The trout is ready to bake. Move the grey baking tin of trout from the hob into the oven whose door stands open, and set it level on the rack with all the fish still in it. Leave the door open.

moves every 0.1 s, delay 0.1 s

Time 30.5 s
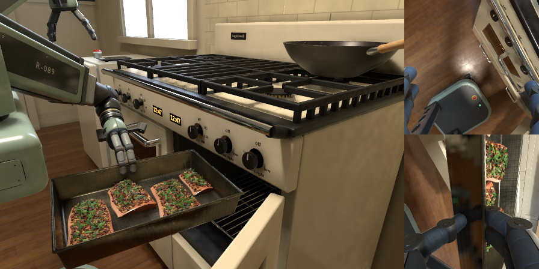C521 R449584397539554425525416453002t500485643i512505647m488505647e421540421 L380512512505599517600495500126t500575645i512426647m488426647e371464481

R500524500e499526501 L500526500e500526500
R500524500t500516495i500477485m500477485e499526501 L500526500e500526501
R500524500e499526501 L500526499e500526501
R500524500e499526501 L500526499e500526500
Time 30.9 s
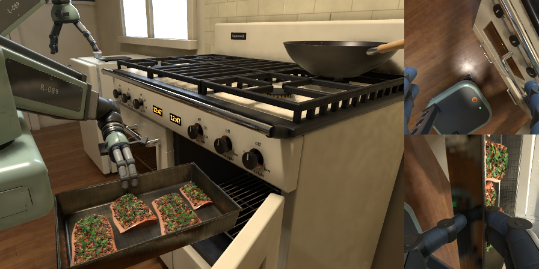C521 R449593397539554425525416453002t500485644i512505647m488505647e421550421 L380521512505599517600495500126t500575645i512426647m488426647e371473481

R500523500e499525501 L500525499e500526500
R500523500e499525501 L500525499e500526500
R499524500e499526501 L500526499e500526500
R499524501e499526501 L500526499e500526500
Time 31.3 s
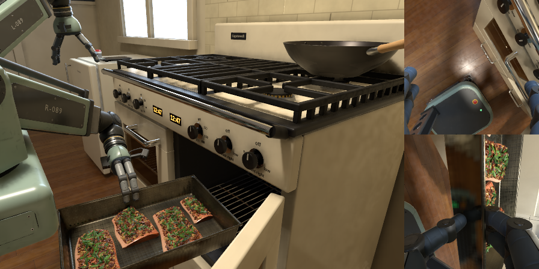C521 R449603397539554425525416453002t500485644i512505646m488505646e421559421 L380531512505599517600495500126t500575645i512426647m488426647e371483481

R500523501e499525501 L500525500e500526500
R500522500e499524501 L500524500e500524500
R500522500e499524500 L500524499e500524500
R500520500e499523500 L500522499e500524499
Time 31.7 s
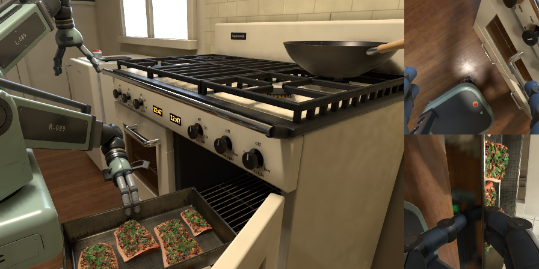C521 R449612397539554425525416453002t500485644i512505646m488505646e421569421 L380540512505599517600495500126t500575645i512426647m488426647e371492481

R500516500e500519501 L500518499e500520498
R500510500e500514501 L500512500e500515499
R500505500e499508501 L500507499e500509499
Re499505500 Le500504500
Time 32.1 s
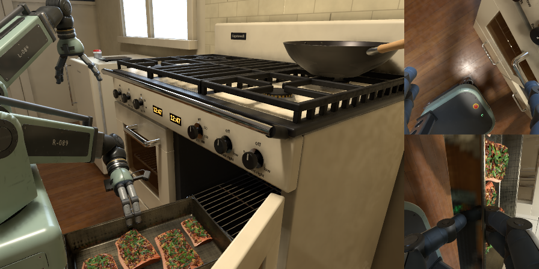C521 R449619397539554425525416453002t500485644i512505646m488505646e421576421 L380547512505598517600495500126t500575645i512426647m488426647e371499481

hold
hold
R502498504496499498500
R505497508496497498500
